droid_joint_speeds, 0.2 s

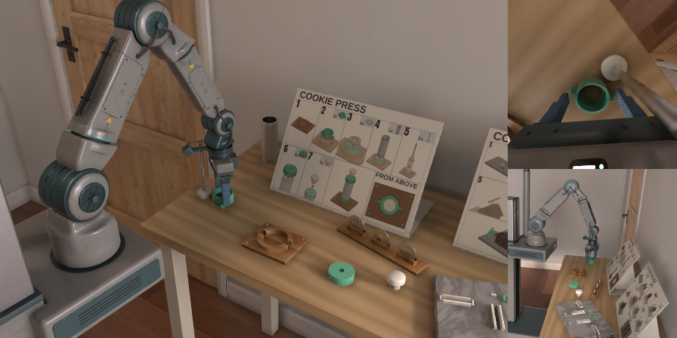R joints -5 34 -5 120 7 26 27, 488 3 29, -1 0 -100, 54 84 0, 84. Torso joints 556. Base. Camera -410 -952 887, 63 58 -52, 67 -74 -3

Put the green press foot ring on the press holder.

[0.00, 0.01, 0.00, 0.00, 0.00, 0.00, 0.01, 0.60, 0.000, 0.000, 0.000, 0.00]
